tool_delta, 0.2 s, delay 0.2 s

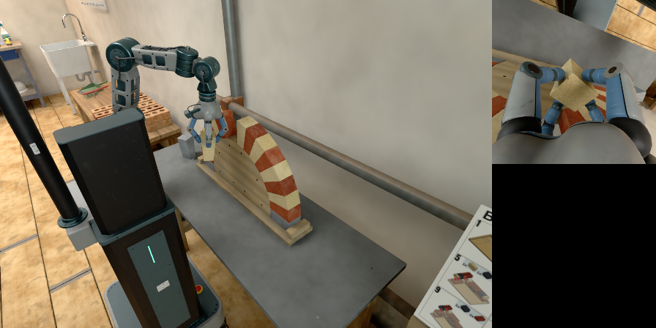R -180 532 977, -13 99 0, -16 -3 99, 51, tips 0 -35 156, 31 0 155, 0 35 157, -32 0 156. Base. Camera 821, -4 56 83, 100 7 0

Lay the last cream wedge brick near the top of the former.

R487501439496503524485t500528486i462500477m500457474r539500477 B500500500
